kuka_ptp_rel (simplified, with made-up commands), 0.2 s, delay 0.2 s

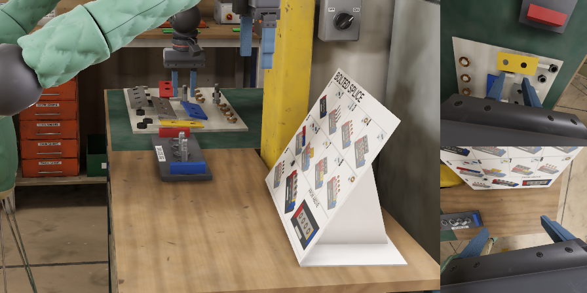R joints 161 73 -134 87 -74 116 -170, 605 -712 332, 0 0 -100, 0 -100 0, 110. L joints 134 19 -121 112 -54 66 -24, 629 -51 103, 0 0 -100, -99 12 0, 36. Torso joints 478. Camera 164 -1978 581, 27 91 -30, 96 -28 3

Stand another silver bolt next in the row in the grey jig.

R: PTP_REL {A1 -0.02, A2 0.07, A3 -0.02, A4 -0.01, A5 -0.04, A6 -0.03, A7 -0.06}
L: PTP_REL {A1 0.42, A2 4.30, A3 -1.71, A4 0.64, A5 -1.20, A6 1.16, A7 -4.05}
